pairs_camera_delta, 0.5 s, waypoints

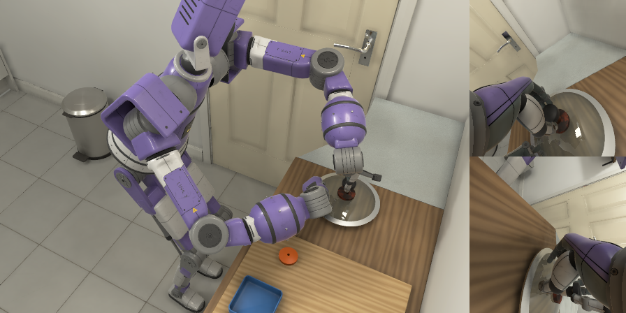R 273 135 1347, 57 39 72, -35 -68 65, 26, tips 12 18 124, 14 76 125, 6 43 73, -10 40 65. L 347 79 1328, 2 69 72, -37 67 -64, 34, tips 15 -21 124, 24 -71 125, 6 -70 125, -10 -43 55. Base. Camera 1098, 0 -69 -72

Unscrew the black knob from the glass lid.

R: position x=+2 y=+8 z=+8 rotation rx=-0.9 ry=-0.5 rz=+0.0 grip=-1 thumb thumb_x=+3 thumb_y=+0 thumb_z=+0 index index_x=+1 index_y=+0 index_z=+1 middle middle_x=+0 middle_y=+0 middle_z=+0 ring ring_x=+0 ring_y=+0 ring_z=-1 | L: position x=+1 y=+2 z=-1 rotation rx=+0.1 ry=+9.6 rz=+11.0 grip=+5 thumb thumb_x=+0 thumb_y=+3 thumb_z=+0 index index_x=+0 index_y=-3 index_z=+0 middle middle_x=+0 middle_y=-3 middle_z=+0 ring ring_x=+0 ring_y=+1 ring_z=+1 | base forward=+0 left=+0 turn_left=+0.0
